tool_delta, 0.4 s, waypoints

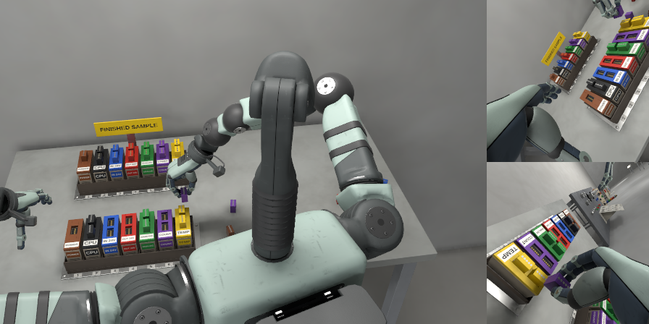R -160 872 919, 0 100 1, -99 0 -10, 12, tips 13 24 104, 20 48 105, 5 49 105, -9 35 48. L -461 800 737, 0 100 1, -11 1 -99, 81, tips 13 27 93, 18 -105 93, 4 -106 95, -11 -106 91. Base. Camera 1873, 0 64 77, 100 0 0

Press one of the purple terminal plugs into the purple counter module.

R522554523500500496488t501511497i499494498m499495498r500500500 L500500500t500500499i500499500m500500500r500500500 B500500500
